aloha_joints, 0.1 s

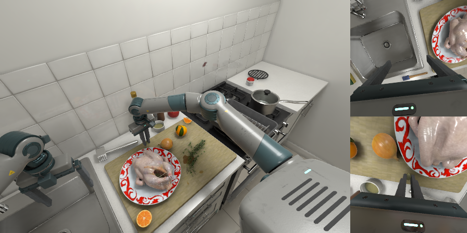R joints 100 2 -107 59 -74 80 43, 725 31 64, 1 1 -100, -20 98 0, 14. L joints 122 61 -104 109 -71 99 -134, 528 377 220, 0 0 -100, -3 -100 0, 126. Torso joints 697. Base. Camera 111 161 788, 66 -35 -67, -50 -86 -4
[2.126, 1.061, -1.809, 1.899, -1.243, 1.723, -2.341, 0.98, 1.744, 0.040, -1.862, 1.033, -1.283, 1.405, 0.748, 0.11, 0.697, 0.000, 0.000, 0.000]

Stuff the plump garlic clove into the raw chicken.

[2.126, 1.062, -1.809, 1.899, -1.243, 1.723, -2.340, 0.98, 1.822, 0.071, -1.824, 1.090, -1.272, 1.434, 0.718, 0.08, 0.697, 0.000, 0.000, 0.000]
